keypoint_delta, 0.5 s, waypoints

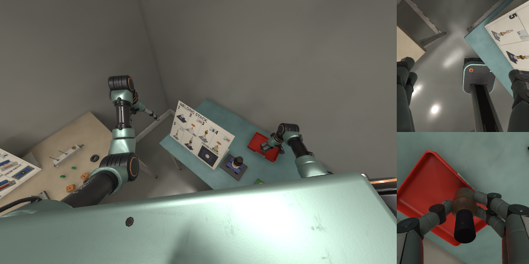R 449 805 342, -1 100 0, -98 -1 -19, 25, tips 0 -21 145, 12 21 146, -12 21 146. L -300 589 420, 0 100 0, 99 0 12, 126, tips 0 75 145, 12 -74 147, -12 -74 147. Base. Camera 901, 0 86 50, 100 0 0

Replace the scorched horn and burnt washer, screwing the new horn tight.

R545556516494498501522500526t500517494i500487496m500490497 L500500500 B500500500
